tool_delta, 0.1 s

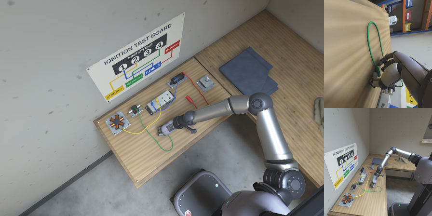R 12 1014 284, -33 87 35, -77 -4 -63, 13, tips 14 21 90, 15 58 91, 5 36 62, -8 34 55. Base. Camera 1015, 1 93 37, 100 -1 0

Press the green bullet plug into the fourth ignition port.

R501500501500500500498t501502500i500497500m500500500r500500500
